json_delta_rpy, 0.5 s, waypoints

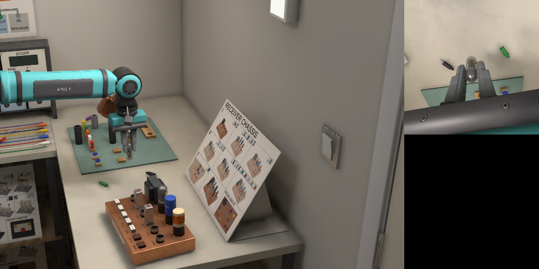R 357 -483 145, 1 0 -100, -47 88 0, 17. Base. Camera -1236 -869 948, 90 8 -42, 9 -100 0

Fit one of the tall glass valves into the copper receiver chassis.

{"arm": {"position": {"x": -134.4, "y": -38.9, "z": -12.3}, "rotation": {"roll": -0.1, "pitch": 0.6, "yaw": 1.0}, "grip": 0.11}, "base": {"forward": 0.6, "left": 0.3, "turn_left": 0.0}}
